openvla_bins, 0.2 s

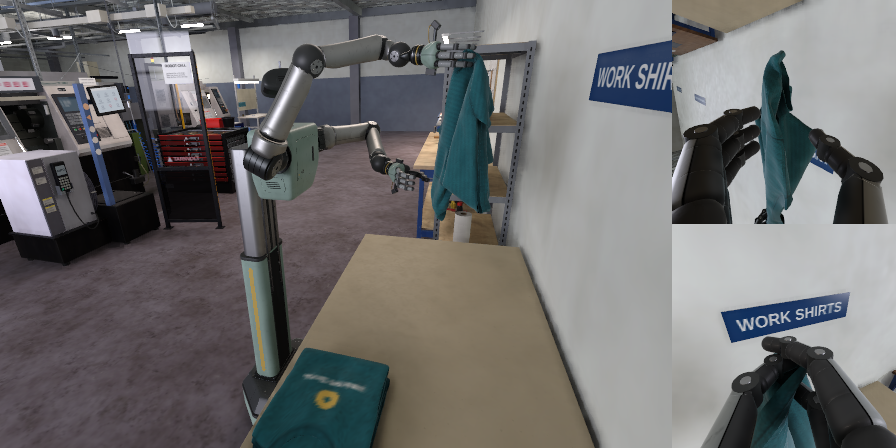R 396 -496 1051, 80 27 -54, -61 31 -73, 0, tips 0 8 140, 23 -14 139, 0 19 152, -23 -13 139. L 315 -165 1359, 54 41 -74, 84 -22 49, 56, tips 0 39 145, 23 -35 147, 0 -36 147, -23 -36 147. Base. Camera 822, -3 -93 -36

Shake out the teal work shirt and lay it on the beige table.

128 128 128 128 128 128 0 128 128 128 128 128 128 128 128 128 128 128 128 128 120 120 125 128 127 102 128 124 127 128 130 128 128 130 128 128 130 128 128 128 128
